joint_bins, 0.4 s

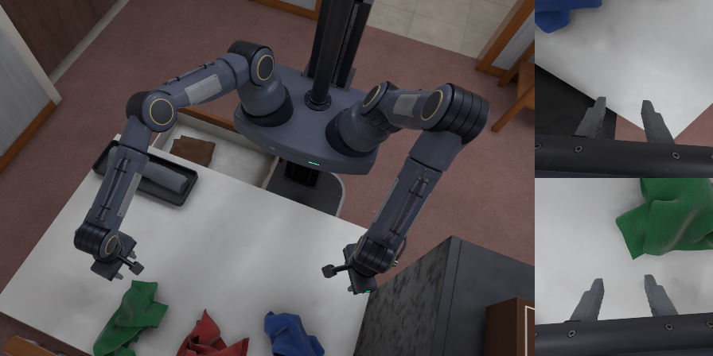R joints 16 70 17 38 -38 73 -85, 665 -317 900, -1 0 -100, 100 -7 -1, 50. L joints -3 37 -12 98 -19 45 -53, 484 255 952, 0 0 -100, -87 -50 0, 44. Torso joints 589. Base. Camera 800 98 1940, -45 -13 -88, -36 93 5

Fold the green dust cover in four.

127 135 129 118 128 131 118 117 128 128 128 128 128 128 128 103 128 128 128 128
